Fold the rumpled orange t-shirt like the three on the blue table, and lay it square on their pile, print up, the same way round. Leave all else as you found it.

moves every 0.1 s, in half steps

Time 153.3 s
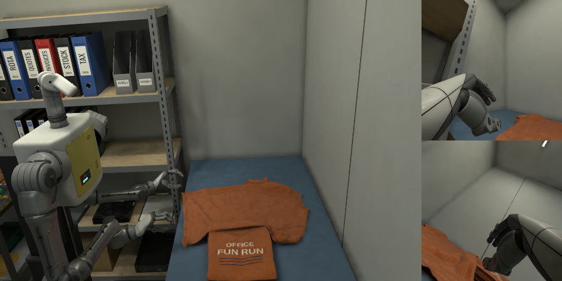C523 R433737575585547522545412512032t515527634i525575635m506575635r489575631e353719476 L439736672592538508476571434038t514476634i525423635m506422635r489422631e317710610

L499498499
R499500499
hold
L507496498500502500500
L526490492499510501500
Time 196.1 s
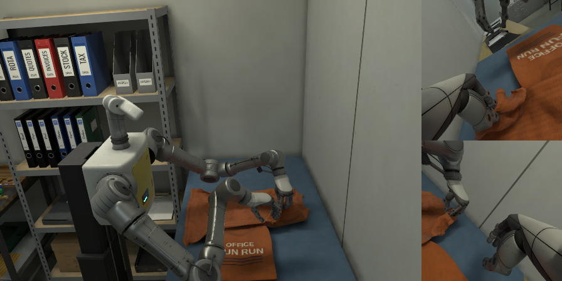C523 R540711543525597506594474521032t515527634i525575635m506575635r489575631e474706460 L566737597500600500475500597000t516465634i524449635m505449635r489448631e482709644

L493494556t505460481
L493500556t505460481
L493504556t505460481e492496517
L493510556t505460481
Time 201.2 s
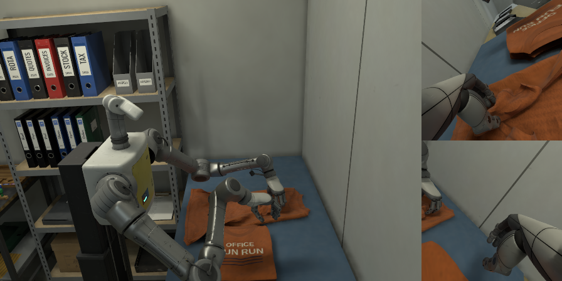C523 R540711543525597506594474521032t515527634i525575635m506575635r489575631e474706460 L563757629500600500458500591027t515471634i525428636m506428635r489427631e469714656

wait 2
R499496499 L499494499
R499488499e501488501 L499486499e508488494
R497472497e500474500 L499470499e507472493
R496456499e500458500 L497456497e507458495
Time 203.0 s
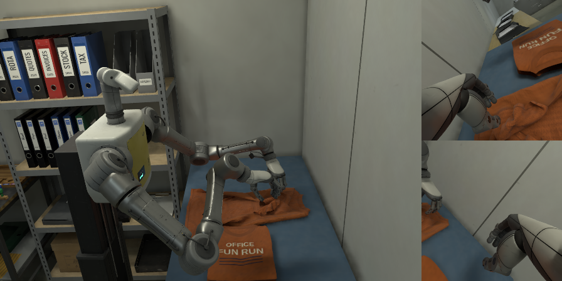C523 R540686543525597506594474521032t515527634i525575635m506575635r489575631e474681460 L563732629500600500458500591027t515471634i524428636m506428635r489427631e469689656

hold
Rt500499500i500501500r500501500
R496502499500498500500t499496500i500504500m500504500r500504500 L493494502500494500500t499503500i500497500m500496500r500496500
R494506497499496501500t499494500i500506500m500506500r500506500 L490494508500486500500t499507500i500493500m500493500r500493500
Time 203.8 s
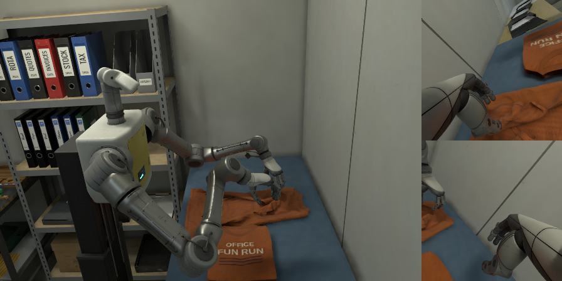C523 R539689544523597506594476526044t514521634i525581635m506581635r489581631e472682458 L561731633500600500442500581044t514479634i525419636m506419635r489419631e462693658

R490520499499490504500 L481492521500464500500
R490520502500490503500 L481492521500464500500
R489520503500490503500 L480492522501464499500
R489518503499490501500 L480494522501464499500
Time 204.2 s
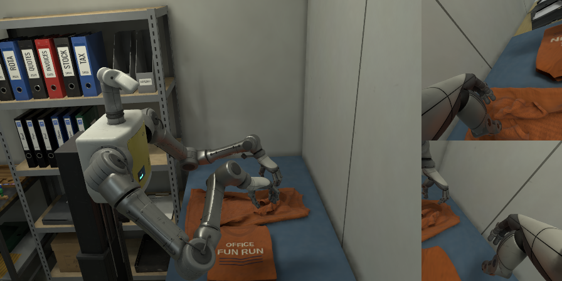C523 R537695544520598507592479533044t514521634i525581635m506581635r489582631e471683456 L557730638500600500421500561045t514480634i525419636m506418635r489418631e454698658

R489520503497490503500 L480494522500464500500
R487522505499490504500 L480494522500464500500
R489522506499492504500 L479496524500464500500
R489520506500492503500 L478496521500464500500
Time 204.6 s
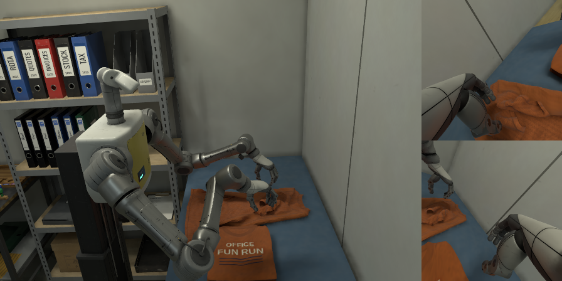C523 R535699546517598507590482540044t514521634i525581635m506581635r489582631e469684455 L553729643500600499408500538045t514480634i525419636m506418635r489418631e447702656

R487520505500490503500 L479494524501464501500
R487520505500490503500 L479496524503464500500e483520474
R487522505499490501500 L477496522503464500500
R486522506499490501500 L477498522500464500500
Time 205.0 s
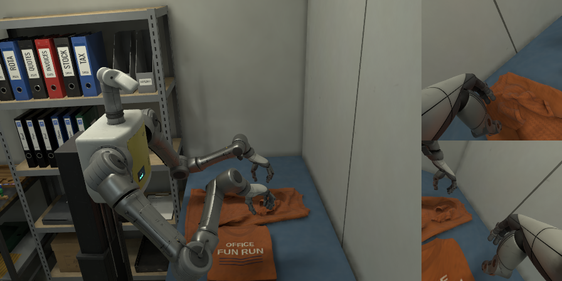C523 R533704547515599508587483546044t514521634i525581635m506581635r489582631e468684455 L549729648500600500401500513045t514480634i525419636m506418635r489418631e442706652

R486522506499490504500e501496496 L479496524500464500500
R488522508499490504500e503494494 L477498525501464501500
R488522508497488503500 L476496524501464501500
R486522509497484503500 L477498522501464501500
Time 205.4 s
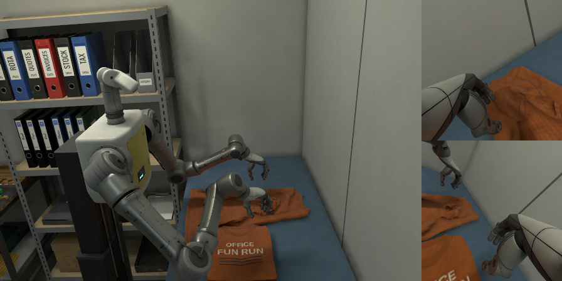C523 R531709549512599507584486553044t514521634i525581635m506581635r489582631e468684454 L545728654500600499401500487045t514480634i525419636m506418635r489418631e438709647

R486522509497482503500 L476500524501464501500
R485522511497480503500 L476500524501464499500
R484522512496480504500 L474500525501464499500
R484522515496480504500 L474500525501464501500
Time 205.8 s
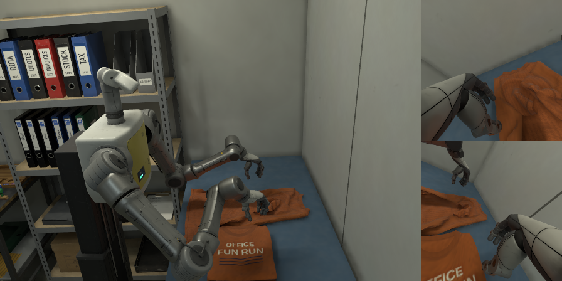C523 R528714552508599506576490564044t514521634i525581635m506581635r489582631e469683453 L540729659501600500407500462045t514480634i525419636m506418635r489418631e436712642

R484524515496480504500 L474500525501464501500
R482526516497480503500 L474500525501464501500
R482524516499480504500 L474500525500464500500
R481524518497480503500 L474500525500464500500
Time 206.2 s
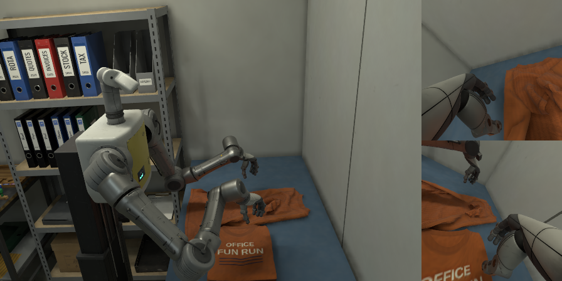C523 R525719555505600504568493573044t514521634i525581635m506581635r489582631e470681454 L536729664500600500418500442045t514480634i525419636m506418635r489418631e435714637

R483524519497480503500 L473502527501464501500
R481524521496480504500 L472504525501464501500
R483524519496480504500 L470504527501464501500
R483524519497482503500 L472502525501464501500
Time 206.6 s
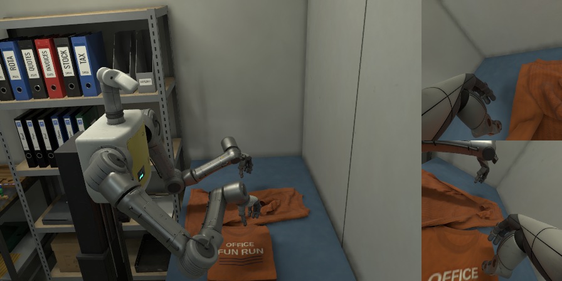C523 R522725559502600501555498583044t514521634i525581635m506581635r489582631e473680456 L530730671500600500438500421045t514480634i525419636m506418635r489418631e435715633

R484522515497484503500 L477502522501470501500
R488514511497488503500 L484500515500480500500
R492506506 L490500508500490500500
R496500502 L494498500
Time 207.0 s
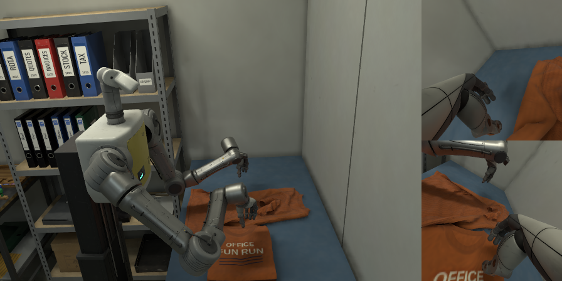C523 R519729562500600500548500588044t514521634i525581635m506581635r489582631e475679458 L526731674500600499452500412045t514480634i525419636m506418635r489418631e436715631

hold
hold
B499500500
B492500500
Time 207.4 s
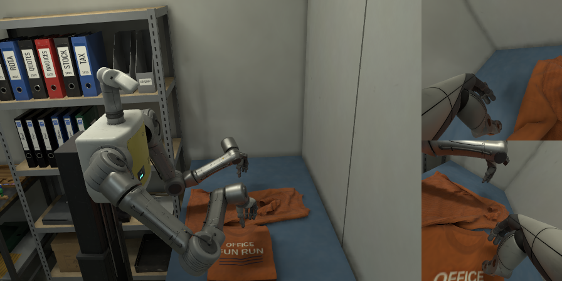C523 R519729562500600500548500588044t514521634i525581635m506581635r489582631e475679458 L526731674500600500452500412045t514480634i525419636m506418635r489418631e436715631

B480500500
B464500500
B451500500
B442500500
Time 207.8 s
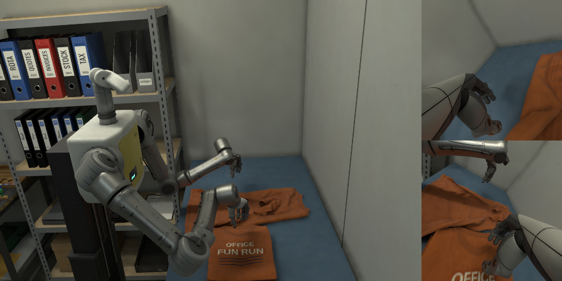C523 R507729563499600500548500588044t514521634i525581635m506581635r489582631e462679459 L514731676500600500452500412045t514480634i525419636m506418635r489418631e423715632

R493496499501500499500 B438500500
B438500500
B443500500
B452500501
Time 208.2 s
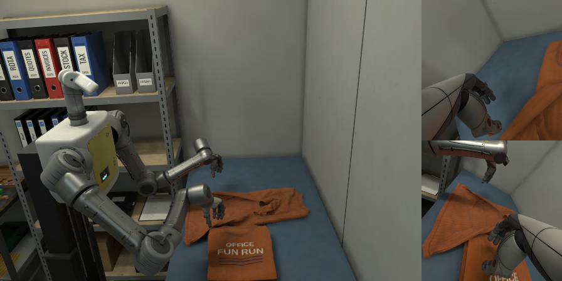C523 R481728566500600500548500588044t514521634i525581635m506581635r489582631e437679462 L488731678500600500452500412045t514480634i525419636m506418635r489418631e399715635

B463500501
B477500500
hold
hold
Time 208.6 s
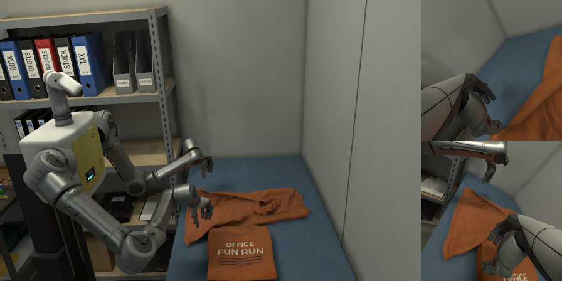C523 R470728567500600500548500588044t514521634i525581635m506581635r489582631e426679463 L477731680500600500452500412045t514480634i525419636m506418635r489418631e388715636

hold
hold
hold
R490494499
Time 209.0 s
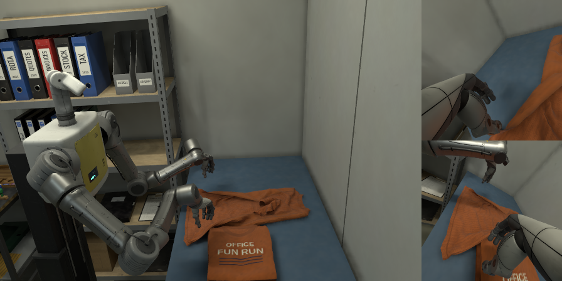C523 R472729567500600500548500588044t514521634i525581635m506581635r489582631e427679463 L479731679500600500452500412045t514480634i525419636m506418635r489418631e388715636

hold
hold
hold
hold
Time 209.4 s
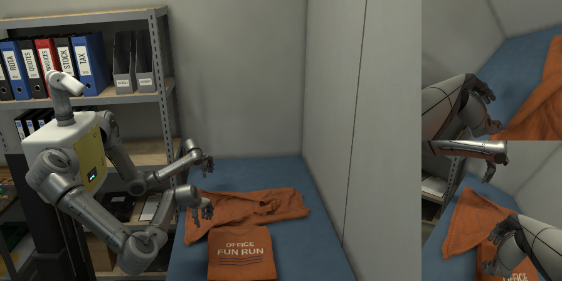C523 R471729567500600500548500588044t514521634i525581635m506581635r489582631e427679463 L478731679500600500452500412045t514480634i525419636m506418635r489418631e388715636

R487506505500496500500t500502500i500499500 L482504505500496500500t500498500i500502500m500501500r500501500
R476518511500490500500t501506500i500495500m500496500r500496500 L467514513500492500500t501494500i500506500m500504500r500505500
R465532517500484500500 L449526521500486500500i500506500m500505500e461508505
R460540520500480500500t501505500i500495500m500496500r500496500 L440532527501482499500t501495500i500505500m500505500r500505500e446504521
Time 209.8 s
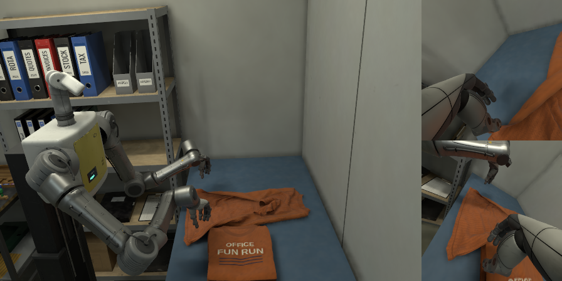C523 R468732569500600500542500591036t514525634i525577635m506578635r489578631e426681464 L473734682500600499457499410036t514475634i525424636m506422635r489422631e383716636

R459544522500478500500t500500499i500499500m500501500r500496500 L438536527501482499500t500499500m500501500r500503500e443504518
R461544522500478500500t500508498i500495499m500498499 L442536526500482500500t500493499i500505499m500502500r500502500e455504502
R467544516500478500500t500500501i500498500m500499500r500500501 L450538519500480500500t500499500i500500499e470506492
R474542511501478499500t500499500m500500501r500499500 L460538515500480500500i500499500m500502500e472502501
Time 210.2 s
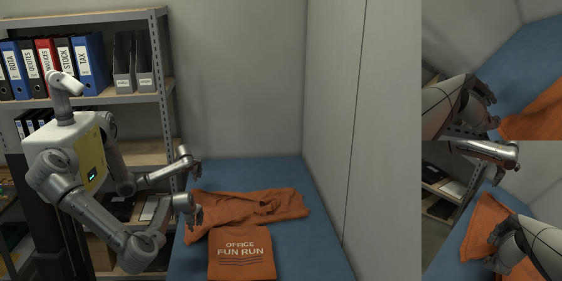C523 R461741574500600500529500596029t515530633i525573635m506576635r489575631e426683467 L462741687500600500467500405028t515471634i524429635m506424635r489425631e373717637

R482540508501480499500t500508498i499494499m500497500r500499500 L471538511500482500500e478498512
R486540506500482500500t500499500i500501500m500497500 L481536509501484501500m500501500e488498511
R489540503501488501500m500498500 L490536505501490501500
R494538500 L493536502500496500500
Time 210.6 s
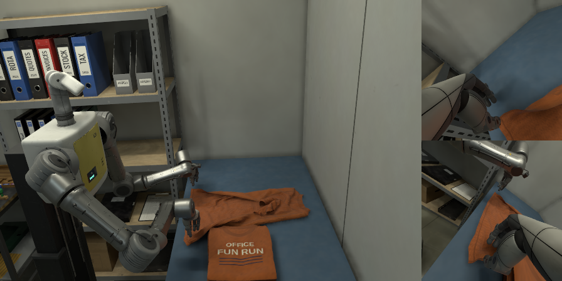C523 R457750576500600500515500599028t515529634i525573635m506574635r489574631e426683470 L457750690500600500480500402030t515472634i525426636m506426635r489425631e369717638

R497538497500500500500i500501500 L496538499
R496538499 L496536499
R496536499 L497536500
R499534499 L497534500
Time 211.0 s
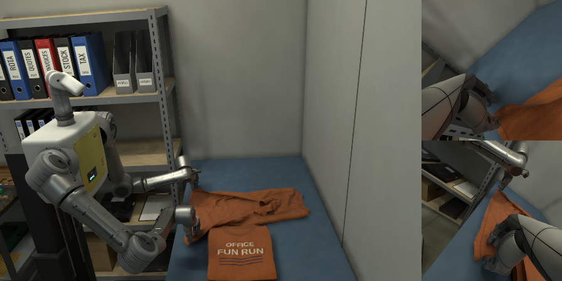C523 R457758576500600500515500599030t515528634i525574635m506574635r489574631e424686472 L457757690500600500480500402030t515472634i525426636m506426635r489425631e368718637

R499528499 L499528499
R499520499 L499520499
R497510497
hold
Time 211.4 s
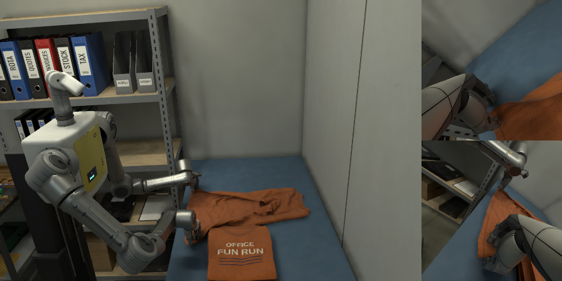C523 R457763576500600500515500599030t515528634i525574635m506574635r489574631e423688473 L457763690500600500480500402030t515473634i525426636m506426635r489425631e368718636

L499502499
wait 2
Rt500502500i500499500m500498500r500498500 Lt500497500i500503500m500502500r500502500
Rt501504500i500496500m500496500r500495500 Lt501495500i500505500m500505500r500505500
Li500506500r500505500
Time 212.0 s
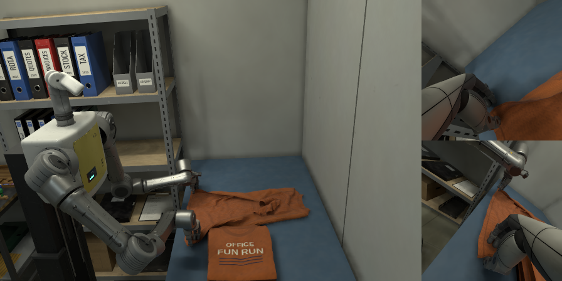C523 R457763576500600501515499599027t515529634i525572635m506572635r489572631e423688473 L457763690500600500480500402026t515471634i525429636m506428635r489428631e368718637

Rt501504500i500496500m500496500r500495500 Lt501495500i500506500m500505500r500505500
Ri500496500m500496500r500495500 Lt501495500i500506500m500505500r500505500
Rt500503500r500495500 Lt501495500i500506500m500505500r500505500
Rt500503500i500496500m500496500r500495500 Lt501495500i500506500m500505500r500505500
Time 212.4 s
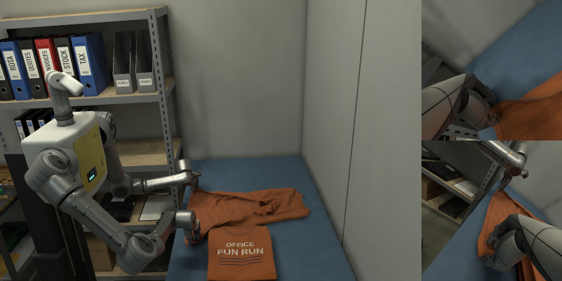C523 R457763576500600501515499599018t516533634i525568635m506567635r489566631e423688473 L457763690500600500480500402014t516466635i525437636m506435635r489434631e368718637

Rt501503500i500496500r500495500 Lt501495500i500506500m500505500r500505500
Rt501503500i500496500m500496500r500495500 Lt501495500i500506500m500505500r500505500
Rt501503500i500496500m500496500r500495500 Lt501494500i500507500m500505500r500505500
Rt501503500i500496500r500495500 Lt501494500i500507499m500505500r500505500
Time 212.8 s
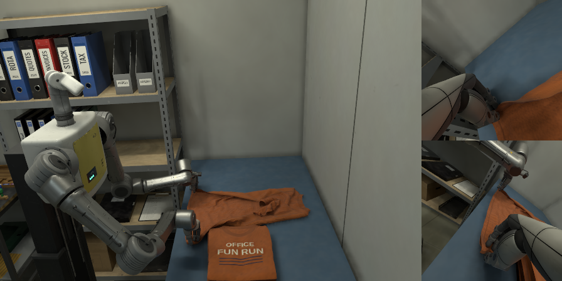C523 R457763576500600501515499599010t516537634i525564635m506562635r489560631e423688473 L457763690500600500480500402004t516462635i525444636m506441635r489441631e368718636

Rt501503500i500496500m500496500r500495500 Lt501493500m500505500r500505500
Rt501504500i500495500r500494500 Lt500498499m500505500r500505500
Ri500495500m500496500r500495500 Lt501493498m500501499r500505500
Rt501504501i500495500m500496501 Lt503477492i497511496m500506497
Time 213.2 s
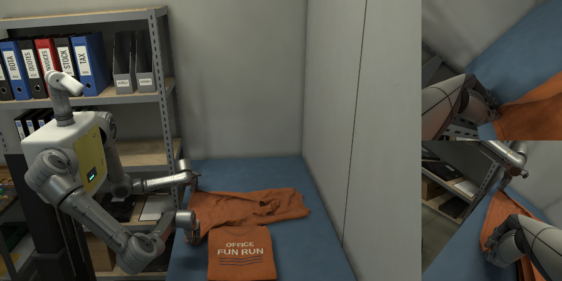C523 R457763576500600501515499599002t517540634i525559636m506558635r489553632e423688473 L457763690500600500480500402000t516462635i526446636m506445636r489447632e368718637

Rt501504500i500494499m500496500 Lt505463483i495519491m499509494
Rt501506500i500493499m500495500 Lt506456477i493523488m499512493
Rt501508499i499498499m500495499 Lt506457477
R497504497t502514495i498493497m500496498 Lt506458477i494524488
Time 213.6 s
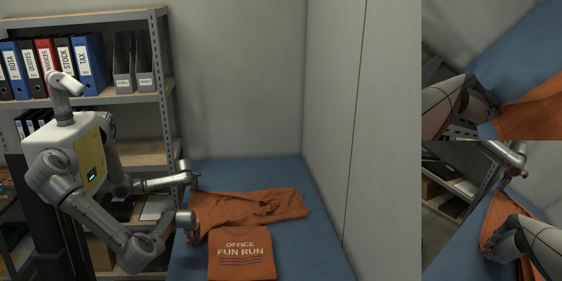C523 R457763576500600501515499599000t517541636i526556636m506555636r489552632e423688473 L457763690500600500480500402000t517458635i525446636m507446635r489449632e368718636

Rt504531487i496484493m499491495 Lt506459478
Rt506544477i494477489m499487493 Lt506459478
Rt506545476i493477489m499486493 Lt506458478
Rt506544476 Lt506458477
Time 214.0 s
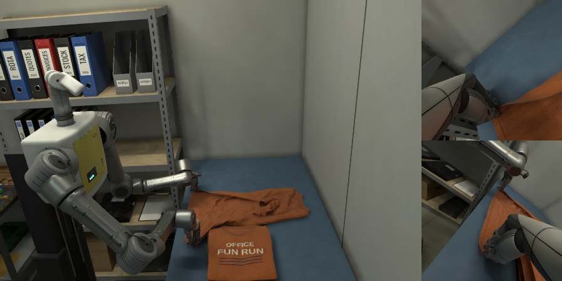C523 R457763576500600500515500599000t517542635i526553636m507554635r489552632e423688473 L457763690500600500480500402000t517458635i525446636m508446635r489449632e368718636

Rt506544476 Lt506458477
Rt506544476 Lt506458478
Rt506544476 Lt506458478
Rt506544476 Lt506458478
R496502499t506544476 L496500499t506458478
R493496499t506544476 L493494499t506458477
R492488500t506544476 L490486496t506458477e490498508
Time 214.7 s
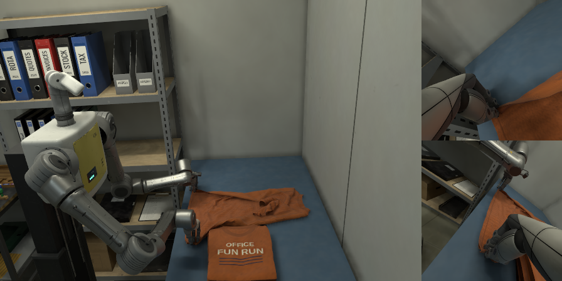C523 R457762576500600500515500599000t517543635i526554636m509554636r489552632e423688473 L456762690500600500480500402000t517457635i525446636m508445635r489449632e367718636

R489478503t506544476 L484476491t506458477e481496521
R486472506t506544476 L478470488t506458477e474494525
R485472508t506544476 L475472486t506458477e477496514
R488476508t506544476 L476476481t506458477
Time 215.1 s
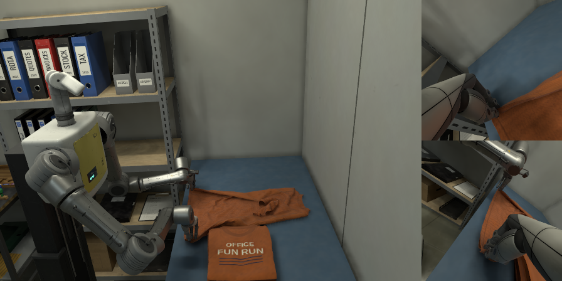C523 R455758577500600500515500599000t517543635i526554636m509554636r489552632e423688472 L453758688500600500480500402000t517457635i525446636m508445635r489449632e362717640

R489480512t506544476 L478480480t506458477
R491482513t506544476 L479482478t506458477
R491486513t506544476 L482486478t506458477
R493490510t506544476 L485492484t506458477
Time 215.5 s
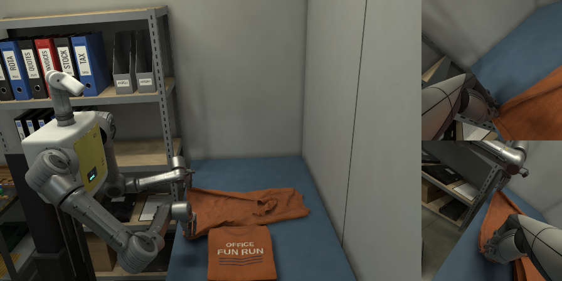C523 R453755580500600500515500599000t517543635i526554636m509554636r489552632e424688474 L449754684500600500480500402000t517457635i525446636m508445635r489449632e359718637

Rt506544476 L491496492t506458477
Rt506544476 Lt506458477
R499500499t506544476 Lt506458477
Rt506544476 Lt506458477
Rt506544476 Lt506458477
Rt506544476 Lt506458477
Rt506544476 Lt506458477
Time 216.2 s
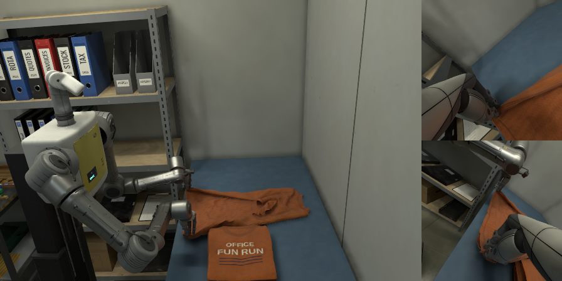C523 R453754581500600500515500599000t517543635i526554636m509554636r489552632e424688474 L448754683500600500480500402000t517457635i525446636m508445635r489449632e358718637

R496496502t506544476 L498496496t506458477
R495494509t506544476 L497492489t506458477e498498509
R492490517t506544476 L496490480t506458477e494494519
R493488526t506544476 L493488475t506458477e492494517
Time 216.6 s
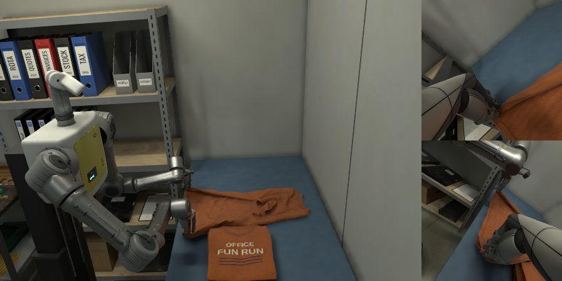C523 R452753583500600500515500599000t517543635i526554636m509554636r489552632e424688476 L448753681500600500480500402000t517457635i525446636m508445635r489449632e357717639

R490488532t506544476 L494488471t506458477e496498502
R490490534t506544476 L495490466t506458477e499504489
R492492533t506544476 L495492466t506458477
R492494533t506544476 L495494466t506458477e500502492
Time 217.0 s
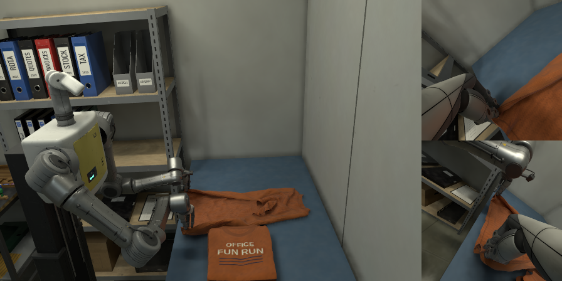C523 R451752591500600500515500599000t517543635i526554636m509554636r489552632e425689482 L447751674500600500480500402000t517457635i525446636m508445635r489449632e356717637

R493496531t506544476 L495496466t506458477e496498507
R492498533t506544476 L495498466t506458477e496496513
R493500531t506544476 L495500466t506458477e499500501
R495502533t506544476 L497504465t506458477e501502487
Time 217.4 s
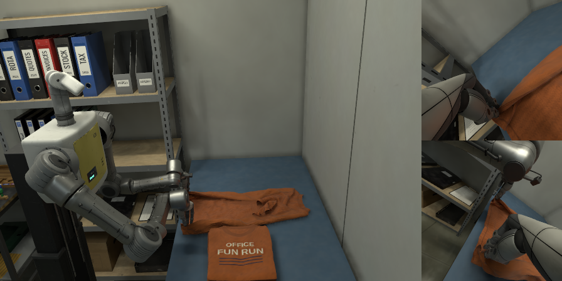C523 R450752598500600500515500599000t517543635i526554636m509554636r489552632e425690488 L446751668500600500480500402000t517457635i525446636m508445635r489449632e354717638

R496506531t506544476 L497508465t506458477
R494510530t506544476 L497510465t506458477e499502489
R494514530t506544476 L498514466t506458477e500500506
R496518531t506544476 L498516466t506458477e501498511
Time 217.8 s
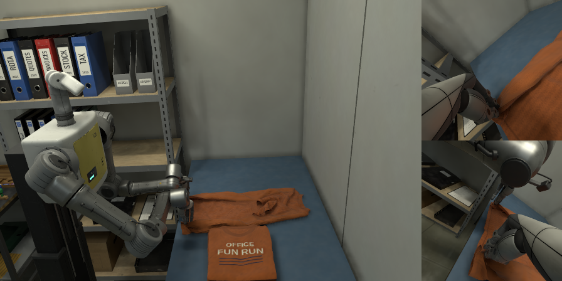C523 R449754604500600500515500599000t517543635i526554636m509554636r489552632e424691495 L447754661500600500480500402000t517457635i525446636m508445635r489449632e354717636

R496518529t506544476 L497518470t506458477e500500503
R497514521t506544476 L496516475t506458477
R496510513t506544476 L498510482t506458477
Rt506544476 Lt506458477
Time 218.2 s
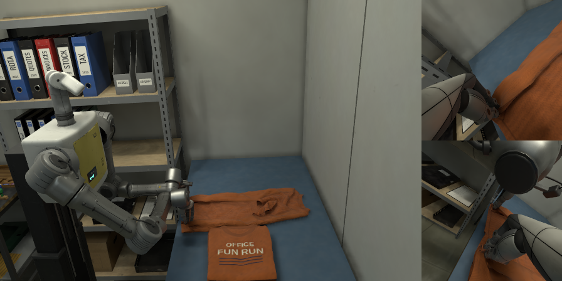C523 R449757609500600500515500599000t517543635i526554636m509554636r489552632e423692500 L446757657500600500480500402000t517457635i525446636m508445635r489449632e353718636

Rt506544476 L498498496t506458477
Rt506544476 Lt506458477
Rt506544476 Lt506458477
Rt506544476 L499498499t506458477
Rt506544476 Lt506458477
Rt506544476 Lt506458477
Rt506544476 Lt506458477
R499498501t506544476 L498498496500502500500t506458477
R497498506t506544476 L497498492500506500500t506458477
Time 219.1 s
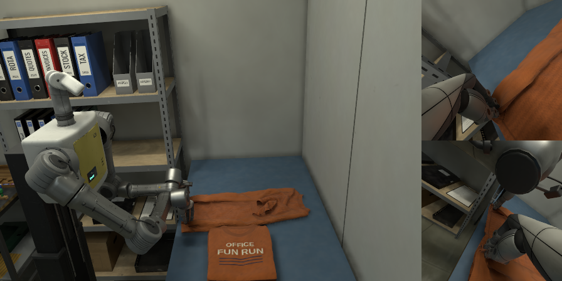C523 R449758609500600500515500599000t517543635i526554636m509554636r489552632e423692501 L446757656500600500479500402000t517457635i525446636m508445635r489449632e353718635

R495498512t506544476 L495498487500514500500t506458477
R494500516t506544476 L496500483500520500500t506458477
R494500519t506544476 L496500480501522499500t506458477
R494500519t506544476 L498500479500522500500t506458477
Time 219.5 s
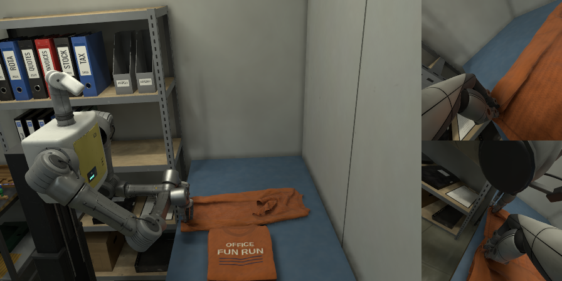C523 R448758613500600500515500599000t517543635i526554636m509554636r489552632e423692504 L446758653500600500466500406000t517457635i526446636m508445635r489449632e350717637

R495498514t506544476 L496500483500520500500t506458477
R495498512t506544476 L496498486499516499500t506458477
R496498507t506544476 L495498490499510499500t506458477
R497498503t506544476 L497498494t506458477
